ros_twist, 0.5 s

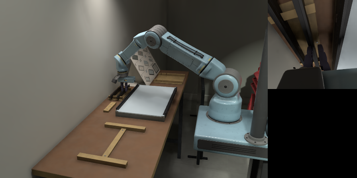R 658 -208 39, 0 -1 -100, -100 0 0, 14. Base. Camera 135 1144 583, 30 -89 -35, -95 -31 -3

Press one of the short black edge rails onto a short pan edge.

twist: {linear: {x: -0.001, y: 0.000, z: 0.000}, angular: {x: 0.00, y: 0.00, z: 0.00}}
gripper: {position: 0.000}
cmd_vel: {linear: {x: 0.000, y: 0.000}, angular: {z: 0.000}}
